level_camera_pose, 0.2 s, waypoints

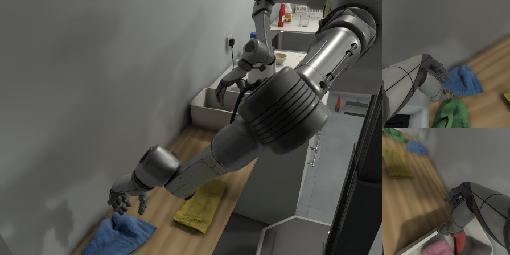R 139 607 1148, 1 100 1, -98 1 -22, 68, tips 12 9 134, 25 93 136, 7 94 135, -12 94 132. L -203 634 586, -3 100 1, 93 3 -38, 31, tips 15 -27 134, 25 -75 135, 6 -74 135, -11 -75 131. Camera 818, -3 54 84, 100 6 0
R535652537501600501402501478068t500500500i500500500m500500500r500500500 L449659396497600501593503462031t500500500i500500500m500500500r500500500

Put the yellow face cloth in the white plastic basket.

R533653532501600500402501479072t499497500i500502500m500503500r500503500
